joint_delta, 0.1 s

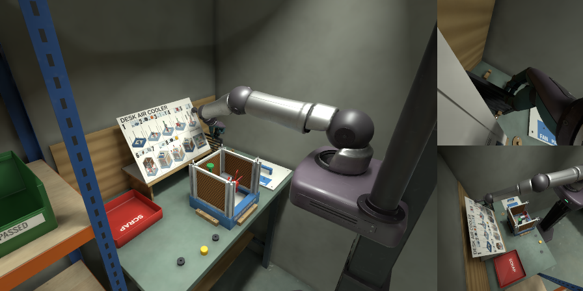R joints -1 87 -41 36 -2 49 96, 754 -257 171, 17 -9 -98, -1 -100 9, 6, tips 15 37 124, 24 58 125, 6 57 125, -10 40 64, -21 39 58. Torso joints 921. Base. Camera -22 684 735, 55 -70 -46, -78 -62 1

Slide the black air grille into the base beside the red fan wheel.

R493471501522499504487494t502513495i499494498m499494497r500500497l501500497
